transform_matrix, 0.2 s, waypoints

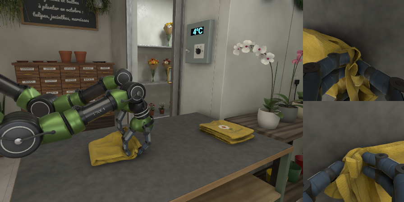R 712 -40 823, -29 4 -96, -96 -6 28, 26, tips 0 -22 145, 12 21 146, -12 21 146. L 702 80 862, -31 -7 -95, 95 6 -31, 1, tips 0 9 143, 12 -9 145, -12 -9 145. Base. Camera 571 -671 1166, 31 93 -22, 95 -32 1
right matrix: 0.044 -0.958 -0.285 0.712 -0.998 -0.057 0.037 -0.040 -0.052 0.283 -0.958 0.823; gripper: 0.026; thumb: 0.000 -0.022 0.145; index: 0.012 0.021 0.146; middle: -0.012 0.021 0.146
left matrix: -0.078 0.949 -0.307 0.702 0.996 0.059 -0.070 0.080 -0.048 -0.311 -0.949 0.862; gripper: 0.001; thumb: 0.000 0.009 0.143; index: 0.012 -0.009 0.145; middle: -0.012 -0.009 0.145
base: 0.000 0.000 0.000

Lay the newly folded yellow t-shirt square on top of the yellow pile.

right matrix: 0.049 -0.979 -0.197 0.711 -0.997 -0.058 0.041 -0.040 -0.051 0.195 -0.980 0.820; gripper: 0.027; thumb: 0.000 -0.023 0.145; index: 0.012 0.022 0.146
left matrix: -0.078 0.949 -0.306 0.702 0.996 0.059 -0.070 0.080 -0.048 -0.310 -0.949 0.862; gripper: 0.000; thumb: 0.000 -0.009 0.133; index: 0.012 0.006 0.138; middle: -0.012 0.006 0.138
